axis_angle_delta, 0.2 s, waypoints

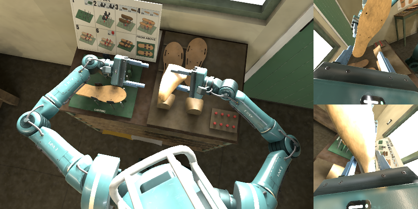R 475 61 1110, 14 95 -28, 64 13 76, 55. L 466 181 1100, 2 -99 -12, -77 6 -63, 74. Base. Camera 137 66 1951, 25 5 -97, 19 -98 0

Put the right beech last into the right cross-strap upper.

right position: -1.5 2.1 1.1; rotation: 0.89 0.35 -0.30 7.5; gripper: 4.5
left position: 0.4 -1.8 0.7; rotation: -0.90 -0.32 -0.29 6.9
